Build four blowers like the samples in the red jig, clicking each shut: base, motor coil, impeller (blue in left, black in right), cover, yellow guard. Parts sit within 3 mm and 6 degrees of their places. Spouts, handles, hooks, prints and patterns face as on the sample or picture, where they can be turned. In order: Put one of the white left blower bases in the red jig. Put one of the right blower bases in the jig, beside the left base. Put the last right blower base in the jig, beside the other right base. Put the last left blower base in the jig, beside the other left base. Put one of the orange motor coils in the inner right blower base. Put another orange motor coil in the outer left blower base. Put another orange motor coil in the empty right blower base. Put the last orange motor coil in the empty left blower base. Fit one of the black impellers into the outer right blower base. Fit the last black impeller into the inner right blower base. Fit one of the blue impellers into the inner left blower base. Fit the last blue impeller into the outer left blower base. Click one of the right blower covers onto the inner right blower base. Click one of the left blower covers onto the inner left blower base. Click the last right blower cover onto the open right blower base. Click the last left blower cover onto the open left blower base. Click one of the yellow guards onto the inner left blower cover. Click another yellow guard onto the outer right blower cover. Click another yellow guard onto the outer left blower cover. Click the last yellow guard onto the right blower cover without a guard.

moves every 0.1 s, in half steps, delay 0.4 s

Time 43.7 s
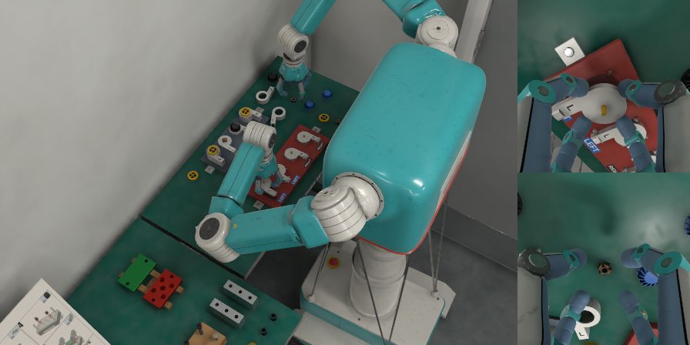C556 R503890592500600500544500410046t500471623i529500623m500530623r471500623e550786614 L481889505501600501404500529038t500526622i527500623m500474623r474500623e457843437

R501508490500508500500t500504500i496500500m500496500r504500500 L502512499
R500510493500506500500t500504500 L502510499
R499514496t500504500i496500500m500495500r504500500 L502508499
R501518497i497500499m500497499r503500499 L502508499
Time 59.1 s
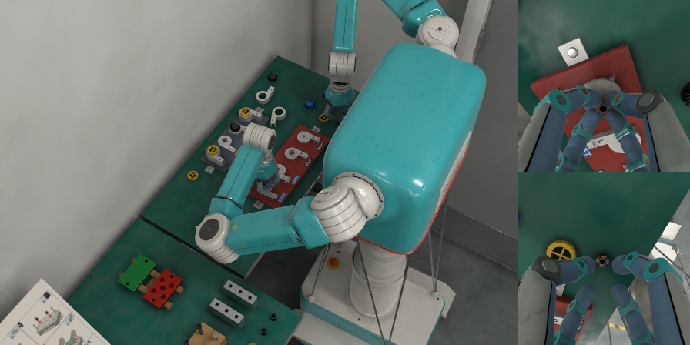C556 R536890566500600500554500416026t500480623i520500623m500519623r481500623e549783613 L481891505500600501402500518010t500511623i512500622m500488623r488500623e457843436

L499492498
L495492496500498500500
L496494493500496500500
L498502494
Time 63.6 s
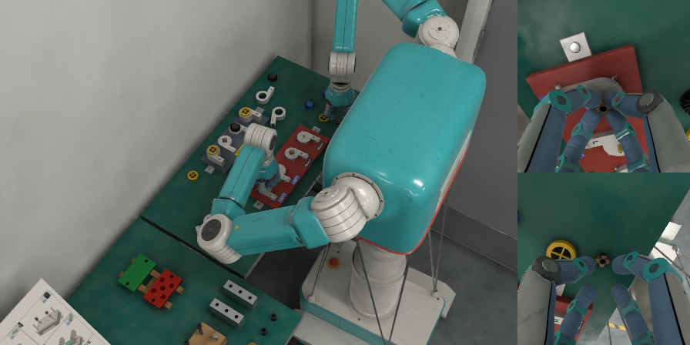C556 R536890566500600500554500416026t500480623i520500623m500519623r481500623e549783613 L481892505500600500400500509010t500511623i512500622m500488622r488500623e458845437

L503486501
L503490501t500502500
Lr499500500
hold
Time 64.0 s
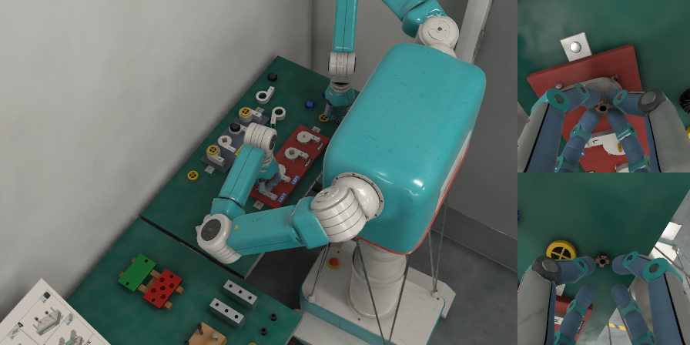C556 R536890566500600500554500416026t500480623i520500623m500519623r481500623e549783613 L481891505500600500400500509015t500513623i514500623m500485623r486500623e458845437

Li501500500
Lt500497501i497500501m500503501r503500501
L502498499t500496501i496500501m500504501r504500501
Lt500495500m500505500r505500500
R500504500501492502500 L502500499t500496498i494500497m500506497r506500497
R500512500501486502500e497516502 Lt500488493i483500490m500517490r517500490
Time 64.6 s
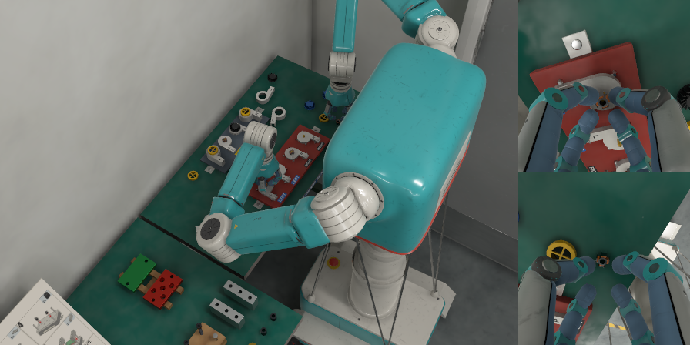C556 R536890566500600500554500416026t500480623i520500623m500519623r481500623e549783613 L481890506500600500400500509018t500516623i515500623m500484623r484500623e458844437

R502520499500484500500e500528507 L502502499t500496498i494500497m500506497r506500497
R499524498500484500500e495530503 L502504499t500492496i486500493m500513493r513500493
R500524500500488500500e493526500 L502506499t500486491i477500484m500522485r522500484
R500520500 L502510499t500484490i475500482m500524483r525500482
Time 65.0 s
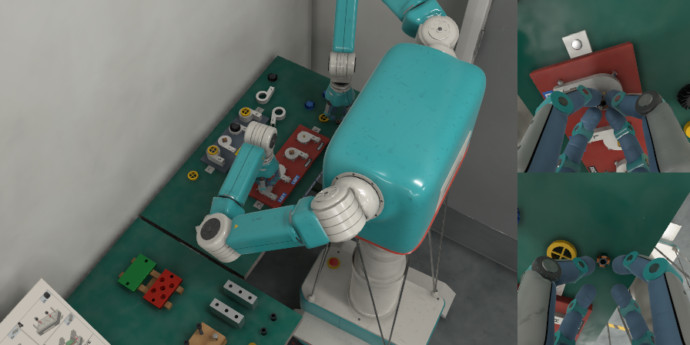C556 R536890566500600500556500417026t500480623i520500623m500519623r481500623e548783613 L482890506500600500400500509008t500511623i511500623m500489623r489500623e458844437

R500516500 L499514498t500489492i477500484m500521485r523500484
R502510499 L499518498t500492495i480500487m500518488r520500487
L498516497t500507504i501500502m500496503r498500502
R500498500 L500498500500500500500m500495503
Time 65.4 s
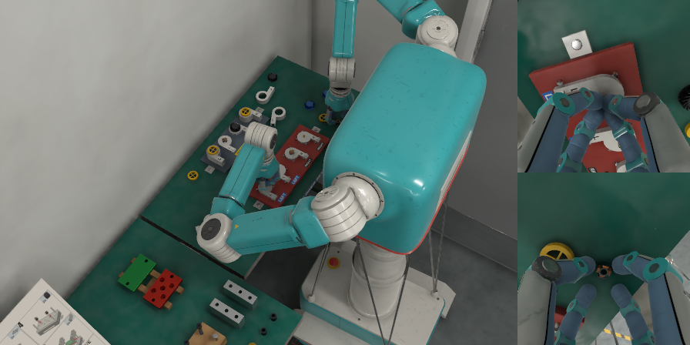C556 R536895566500600500565500424026t500480623i520500623m500519623r481500623e547789613 L482891506500600501400500509000t500505620i509500622m500493621r491500622e458844437

Lt500509505i502500502m500496502
Lt500504503m500499501
Ri501500500 Lt500504502
Lt500504502r501500500
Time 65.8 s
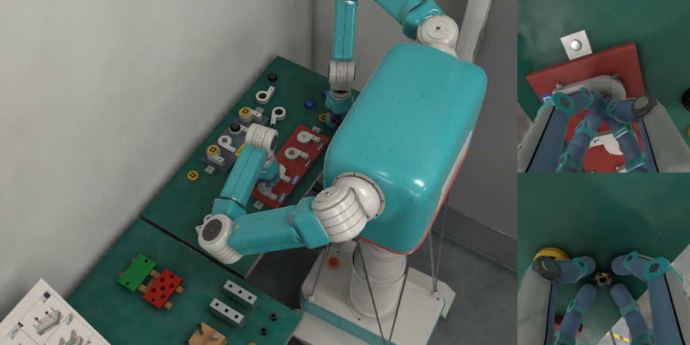C556 R536898566500600501565500424025t500480623i519500623m500519623r481500623e547791613 L482892506500600501400500509000t500503619i509500622m500493621r491500622e459845437

Lt500505502i500500499
R500500500 L499506498
R500502500 L499514498
L501518497t500506503
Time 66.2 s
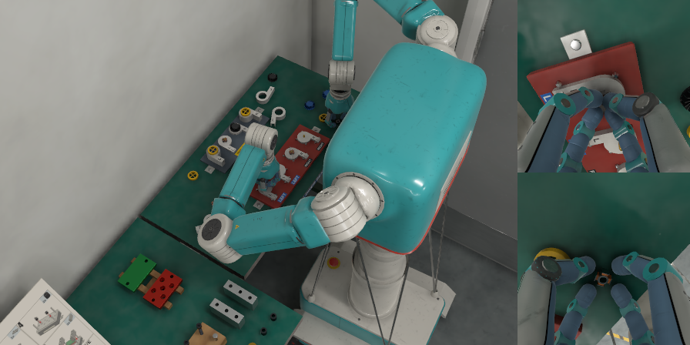C556 R536898566500600500565500424025t500480623i519500623m500519623r481500623e547791613 L482892506500600501400500509005t500508622i510500624m500490624r490500624e459845437

L502522496t500508504
L502524496i499500500m500500499r500500499
Ri500500501m500501501 Lt500509505
Rt500500501r499500501 Lt500510506i499500501
Lt500511506
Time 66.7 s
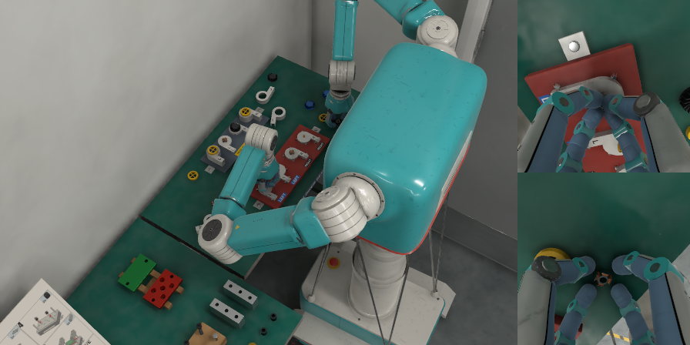C556 R536898566500600500565500424025t500480623i519500623m500519623r481500623e547791613 L481892506499600501400499509004t500507621i510500623m500490624r490500624e459845436

Rt500501500i499500500m500499500r501500500 Lt500515507i502500501m500498500r497500500
Rt500505500i495500500m500495500r505500500 L503516498t500524506i511500500m500490500r491500500
R500502500 L503508498t500526506i512500500m500489500
Rt500505500i495500500m500495500r505500500 L500504500t500527505m500493500
Rt500505500i495500500m500495500r505500500 L498498501t500506500i503500500
Rt500505500i495500500m500495500r505500500 L500490500t500492497
Rt500504498i494500497m500494497r506500497 L498486497t500488497i499500500
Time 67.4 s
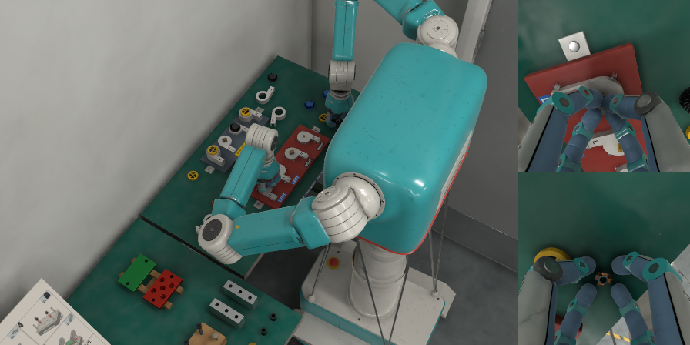C556 R536898566500600501565500424023t500482623i518500623m500518623r482500623e547791613 L482892506499600501400499509008t500508621i512500623m500487623r487500623e459845437

R502502499t500507496i490500494m500490494r510500494 L484482494500504500500
Rm500490494 L466478491500508500500
R497494495i491500496 L444480484500514500500
R488484489500502500500m500491496r508500496 L422486477500518500500
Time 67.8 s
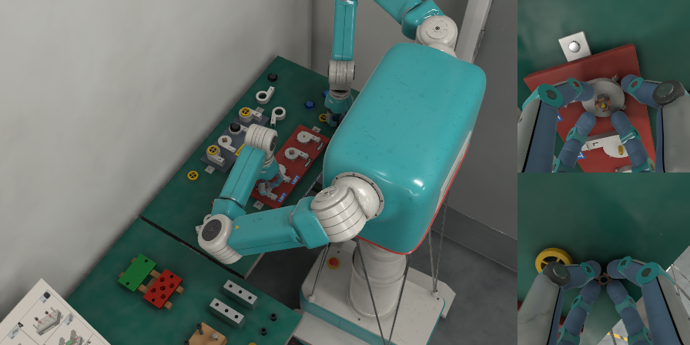C556 R536898566500600500565500424012t500488624i513500624m500513624r487500624e547791613 L481892506500600501400500509032t500525624i520500623m500480623r481500623e458844436

R470468479500506500500 L410494473500522500500
R452452471500510500500 L405498472500524500500
R436450461500514500500 L411502475501520502500
R425458451500516500500 L424506478501518502500
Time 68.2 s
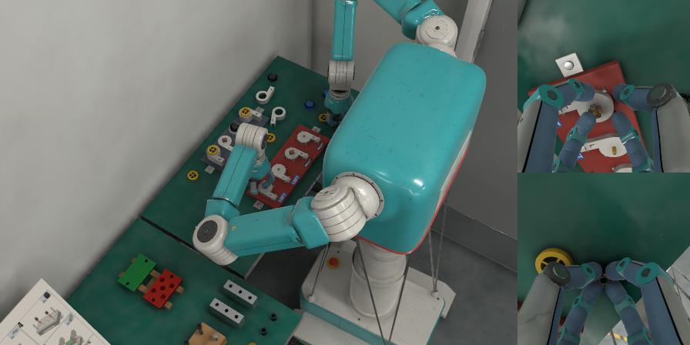C556 R535898566500600500565500424010t500488623i512500622m500512622r488500622e547791613 L474889504500600500401500515026t500520623i520500623m500480623r481500623e456841433

R427472450500514500500 L446508483500514500500
R436486458500512500500 L466506489500508500500
R454496470500510500500 L485504495
R472498483500506500500 L496500498
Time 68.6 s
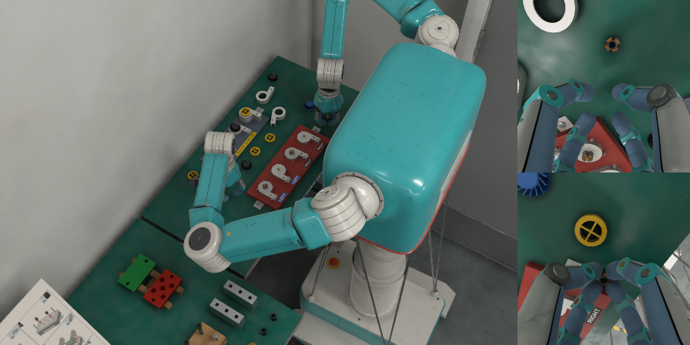C556 R525889560500600500559500419010t500488623i512500623m500512623r488500622e541784608 L454889498501600500405500531026t500520623i520500623m500480623r481500623e452834425

R487498492500504500500
hold
hold
R502498499
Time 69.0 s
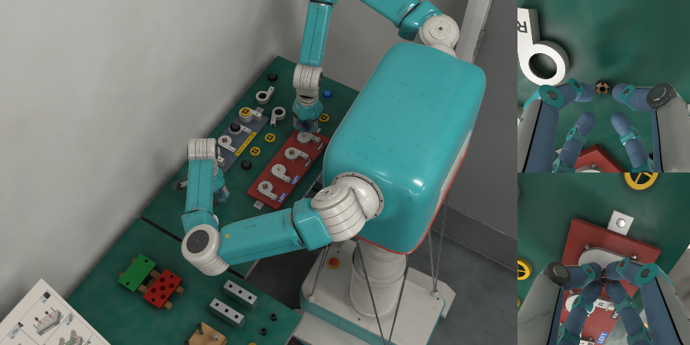C556 R511886551500600500551500414010t500488623i512500623m500512623r488500622e533783599 L445891496501600500407500538026t500520623i520500623m500480623r481500623e452833423

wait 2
R502502499500498500500
R502506499500496500500
R502512499500494500500
R502516499
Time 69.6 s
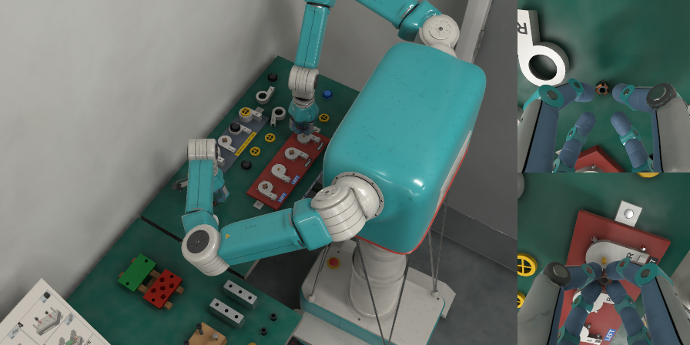C556 R509886550501600500550500413010t500488623i512500623m500512623r488500622e532784598 L445891495500600500407500538026t500520623i520500623m500480623r481500623e452833423

R500514500501498502500
R500512500
R502512499
R503510501
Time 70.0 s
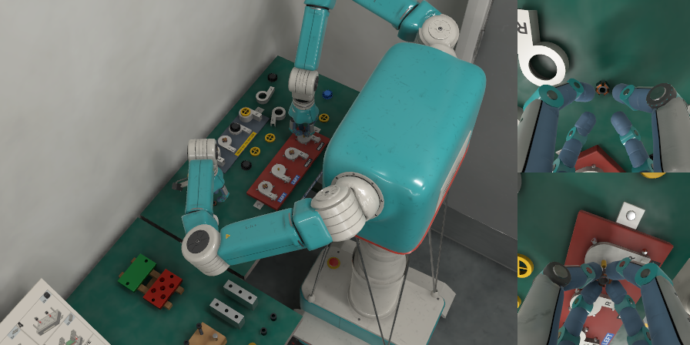C556 R509888550501600500553500415010t500488623i512500623m500512623r488500622e531785598 L445891495501600500407500538026t500520623i520500623m500480623r481500623e452833423

hold
R502500499
hold
hold
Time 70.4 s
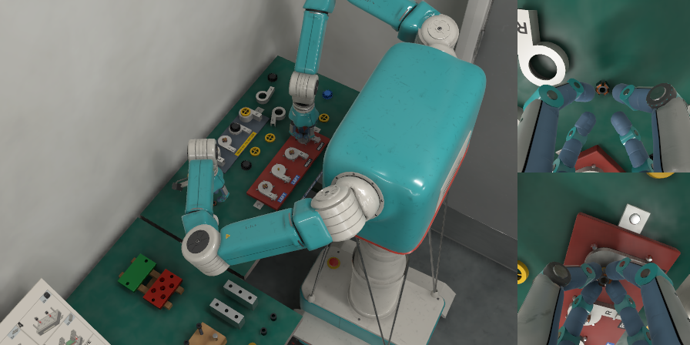C556 R509891550500600501553501415010t500488623i512500623m500512623r488500622e530788597 L445891495501600500407500538026t500520623i520500623m500480623r481500623e452833423

R502502499t500504498i494500497m500494497r505500498
Rt500501499i498500499m500499499r501500499
R502498499t500499500i501500500m500501500r499500500
R502492499t500498500i502500500m500502500r498500500
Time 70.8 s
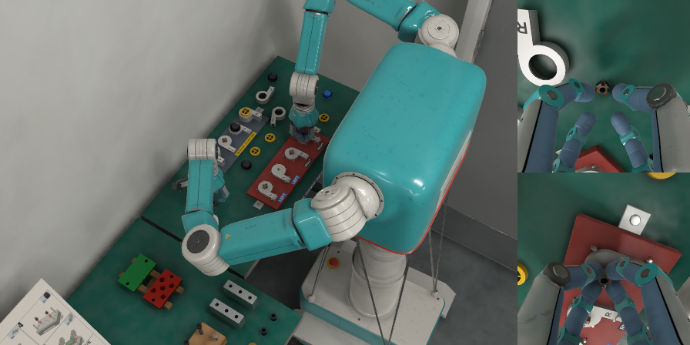C556 R509892550500600501553501415010t500488623i512500623m500512623r488500622e530788597 L445891495500600500407500538026t500520623i520500623m500480623r481500623e452833423

R502488499t500498500i502500500m500502500r498500500
R500486500t500498500i502500500
R501488502
Rt500499500m500501500r499500500
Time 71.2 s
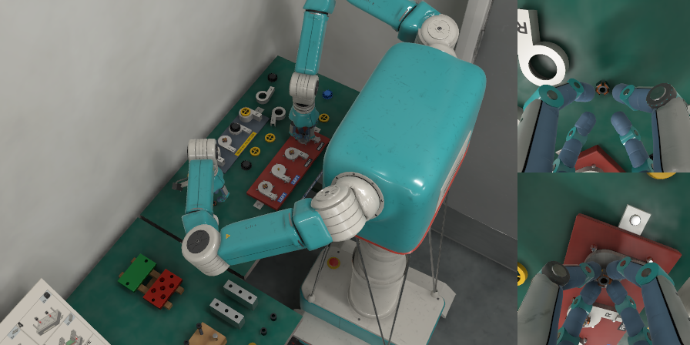C556 R509892550500600501553501415013t500487623i513500623m500513623r487500623e530788597 L445891495501600500407500538026t500520623i520500623m500480623r481500623e452833423

R502498499t500499500i501500500m500501500
Rm500501500r499500500
hold
hold
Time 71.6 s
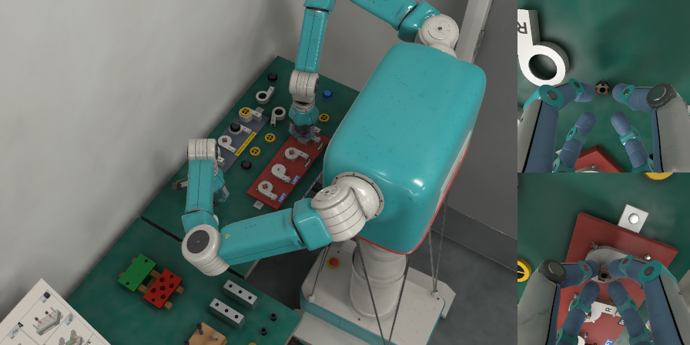C556 R509890550500600501553501415016t500485623i515500623m500515623r486500622e531787598 L445891495501600500407500538026t500520623i520500623m500480623r481500623e452833423

Rt500504500i495500500m500496500r503500500
L502498499500498500500
R502500499t500504500i495500500m500496500r504500501 L502504499500484500500
Ri499500499m500498500r502500500 L499510498500466500500
R502502499t500507497i488500494m500489495r511500495 L499514498500460500500
R500504500i489500495r510500495 L501520497500462500500
R500506500t500504498i493500497m500493497r506500497 L501522497500476500500
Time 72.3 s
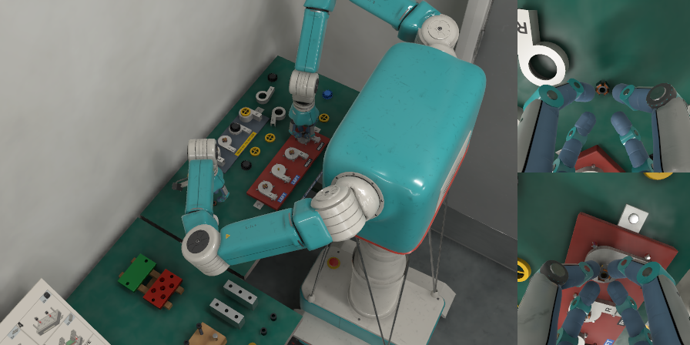C556 R509890550500600501553501415013t500487623i513500623m500513623r486500623e531787598 L445891495501600500407500537026t500520623i520500623m500480623r481500623e452833423

R501508502t500503499i492500497m500494497r506500497 L502520499
R501512502t500503498i491500495m500492496r507500496 L500514500
R501516502t500504497i490500494m500491495r509500495e494510494 L500510500
R501516502t500505497i489500494m500490494r510500494
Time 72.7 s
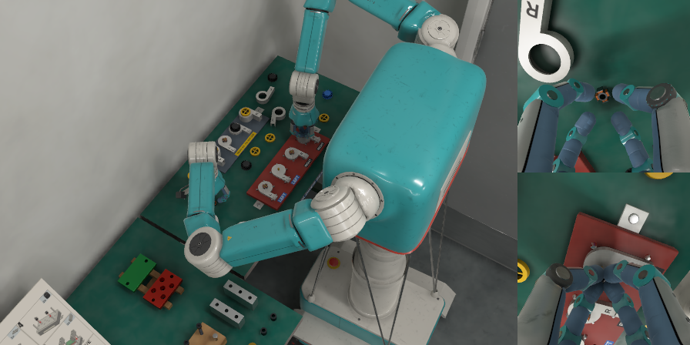C556 R509890550500600501553501415003t500492621i509500622m500508622r491500622e531788597 L445896495501600500400501509026t500520623i520500623m500480623r481500623e454837423

R501518502t500506496i487500493m500489493r511500493
R501520502499500498500t500507496i486500492m500487493r512500493
Rt500508496i485500492m500486492r514500492
Rt500509495i484500490m500485491r515500491
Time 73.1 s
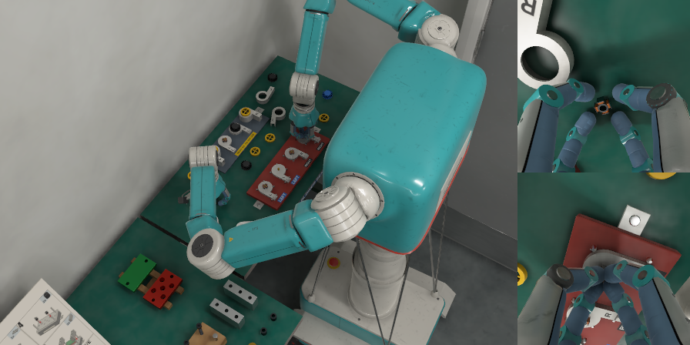C556 R509892550500600501553501415003t500492621i509500622m500508622r491500621e530788597 L445898495500600500400500507026t500520623i520500623m500480623r481500623e454838423

Ri483500489m500484490r516500490
R501518502 Lt500497500i497500500m500503500r504500500
R501508502t500503497i490500494m500492494r508500494 Lt500490500i491500500m500510500
R500500500t500490501i506500500m500507500r493500500 L501498502r504500500
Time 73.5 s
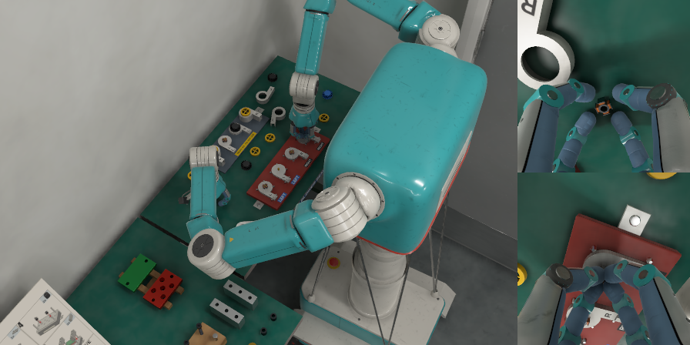C556 R509892550500600500553500415003t500492621i509500621m500508621r491500621e530788597 L445898495500600500400500507026t500520623i520500623m500480623r481500623e454838423

R500496500t500481502i518500502m500518502r483500502 Lt500495500i495500500m500505500r505500500
R500492500t500480503i521500503m500520503r481500503 L500500500t500501500i496500500m500501500
R500488500t500488501i515500502m500514502r486500502 Lt500501500i499500500r505500500
R499486506r494500501 Lt500496498i496500498m500506498r503500498
R492482524500504500500t500499500i502500500 Lt500492497i491500495m500511495r508500495
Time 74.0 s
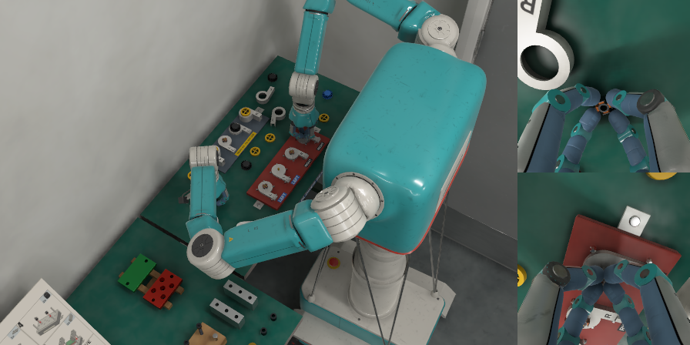C556 R509892550501600500553500415009t500488621i510500620m500511620r489500620e530788597 L445898495501600500400501508012t500512623i513500623m500487623r484500623e454838423

R484480544500510500500 L503500501t500492496i490500494m500511494r509500494
R475484567500514500500 L512492504t500493497i490500495
R469490587500516500500 L525480512m500510495r508500496
R465496600501518502500 L545462525501502502500
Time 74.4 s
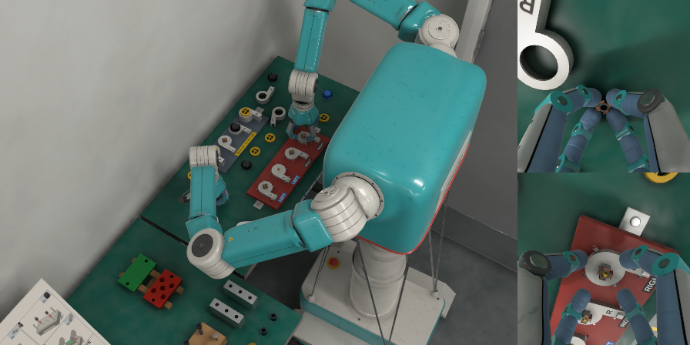C556 R509890551500600500553500415042t500472623i528500623m500527623r472500623e531787598 L445898495501600500400501508011t500512623i512500623m500487623r487500623e454838423

R461498607501520502500e531506530 L570448538500504500500
R459498608500520500500 L591450548500506500500
R461498607502520499500 L606462555500506500500
R463498608502520499500 L612476558500506500500
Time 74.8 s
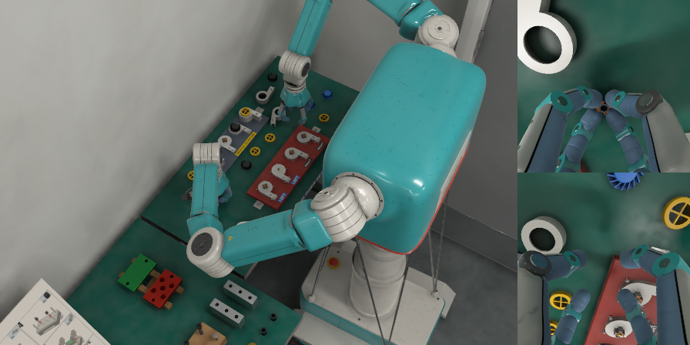C556 R503887568501600500543500410043t500472623i528500623m500528623r472500623e538785605 L449896497500600501400500508010t500511623i511500623m500488623r488500622e454838424

R463500604501520502500 L609490557500506500500
R467504591501518502500 L598496551500506500500
R473508573501514502500 L580498541499504498500
R483508550500510500500e489520495 L555498529499502498500
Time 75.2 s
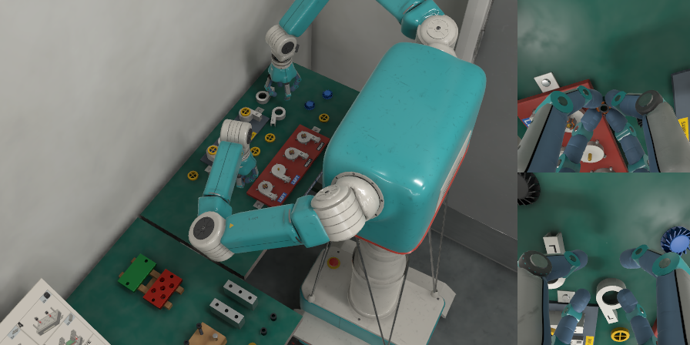C556 R494887592501600500529500404043t500472623i528500623m500528623r472500623e545787611 L469887508500600501401500512010t500511623i511500623m500488623r488500622e454838434

R491506530e489512495 L533498517502502499500t500493496r507500497
R494500513503502501500e494508499 L516498506
hold
hold
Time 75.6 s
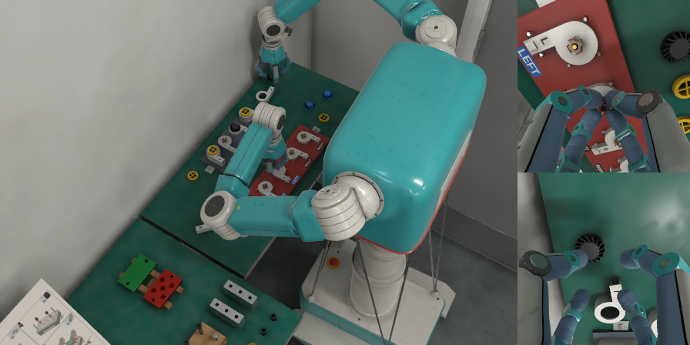C556 R487889610500600500516500401043t500472623i528500623m500528623r472500623e547794614 L489886518500600500401500516010t500511623i511500623m500488623r488500622e460841450

R502498499
hold
L500500500
L499504498498502501500
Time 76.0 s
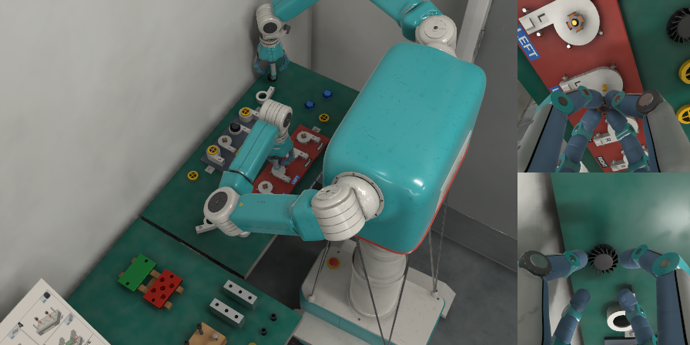C556 R486890613501600500515500401043t500472623i528500623m500528623r472500623e546796613 L491886520501600501401501516010t500511623i511500622m500488623r487500622e462842454

L499510498
L499514498
L499514498
L501512497
L502512499
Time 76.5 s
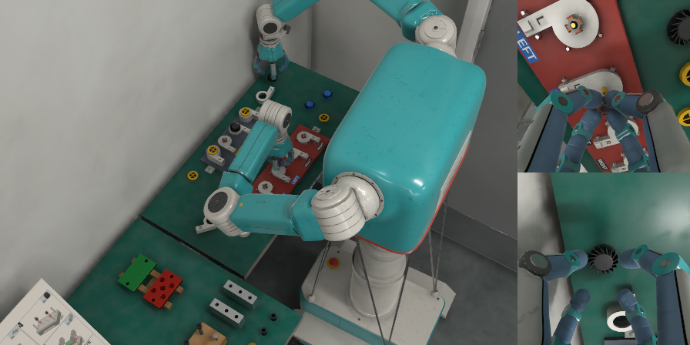C556 R486890613500600501515500401043t500472623i528500623m500528623r472500623e546796613 L491887520500600500401500517010t500511623i511500622m500488623r487500622e462842454

L502510499
L502504499
Lt500493496i492499496m499511495r507499497
hold
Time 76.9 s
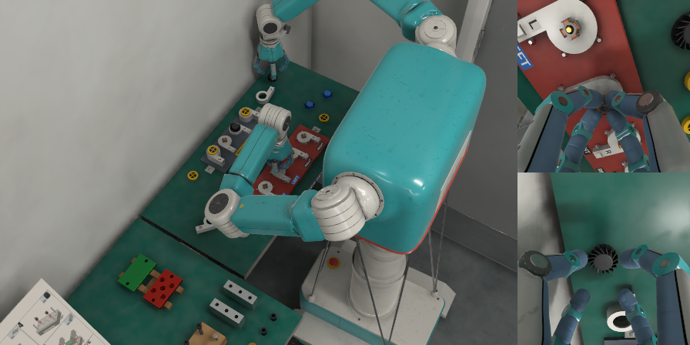C556 R486890613501600501515500401043t500472623i528500623m500528623r472500623e546796613 L491891520500600500401500517010t500511623i511500622m500488623r487500622e462843453

L502500499
Lt500494498i494499497m499508496r505499498
L502502499t500498499i498500499m500503499r502500499
Lt500501500i501500500m500499500r499500500
L502498499t500502500i502500500m500498500r498500500
L502492499t500503500i502500500m500497500r497500500
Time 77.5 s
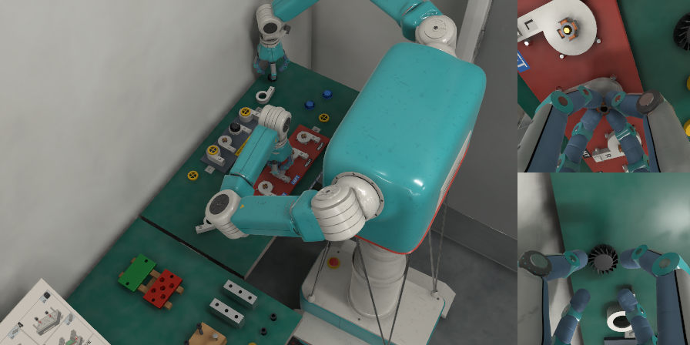C556 R486890613500600501515500401043t500472623i528500623m500528623r472500623e546796613 L491892520500600500401500517010t500511623i511500622m500488623r487500622e462844453

L502486499i502500500
L500482500i502500500r499500500
Lt500501500i502500500
L503494501t500501500
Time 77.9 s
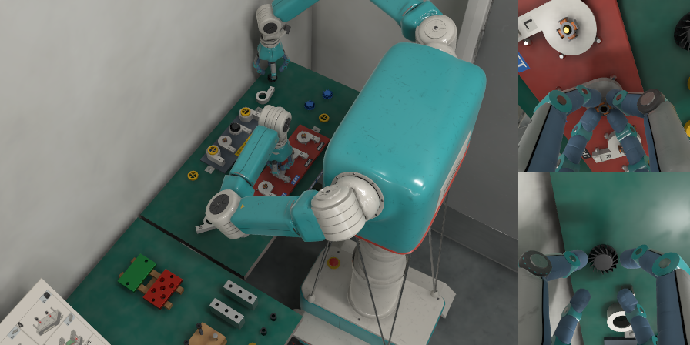C556 R486890613500600501515500401043t500472623i528500623m500528623r472500623e546796613 L491892520500600500401500517013t500513623i513500623m500486623r486500623e462844453

hold
L502498499t500501500
Lt500496501i497500501m500505500r503500501
Lt500495501i496500501r504500501
